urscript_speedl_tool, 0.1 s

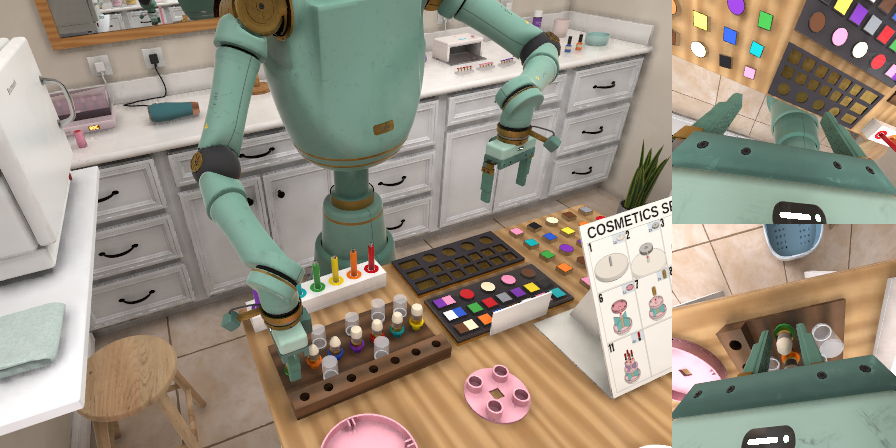R -123 676 563, 0 100 0, -40 0 92, 35. L 351 542 930, -1 100 0, -83 0 -56, 110. Base. Camera 713, -3 55 83, 100 6 0

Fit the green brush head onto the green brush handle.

speedl(in_tool([-0.001, -0.002, 0.019, 0.00, 0.00, 0.00]), a=5) # right
rq_move(173) # right
speedl(in_tool([0.000, 0.000, 0.000, 0.00, 0.00, 0.00]), a=5) # left
rq_move(0) # left
set_base([0.000, 0.000, 0.00])
